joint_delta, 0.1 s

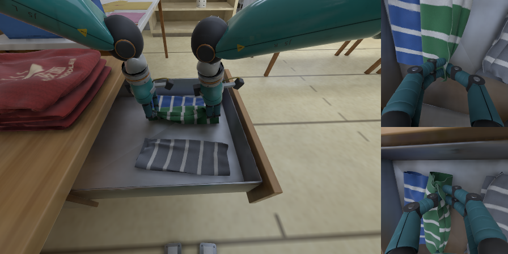R joints 70 24 -83 73 -124 74 65, 498 -72 721, 20 -15 -97, -98 -11 -18, 0, tips 0 -8 144, 12 4 146, -12 3 145. L joints 80 35 -103 79 -106 51 -105, 502 130 718, 17 2 -98, -98 -9 -17, 0, tips 0 9 145, 12 -5 146, -12 -5 145. Torso joints 488. Base. Head 0 52. Camera 183 0 1038, 62 0 -79, 0 -100 0

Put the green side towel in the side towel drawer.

R488503491519481496523500t500523486i500480489m500482490 L491500492516472492531500t500474484i500520489m500518490 B500500500 E500500
